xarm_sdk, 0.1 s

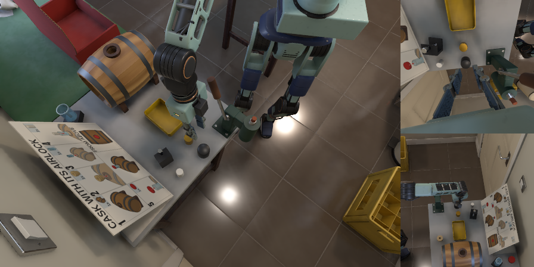R 494 -331 964, 7 15 -99, -92 40 0, 34. Camera 765 -282 1610, -37 -5 -93, -14 99 0
arm.set_servo_cartesian([494.2, -331.0, 963.6, -179.7, 9.7, -113.4])
arm.set_gripper_position(211)

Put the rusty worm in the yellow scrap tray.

arm.set_servo_cartesian([495.7, -290.7, 995.6, -180.2, 14.7, -118.0])
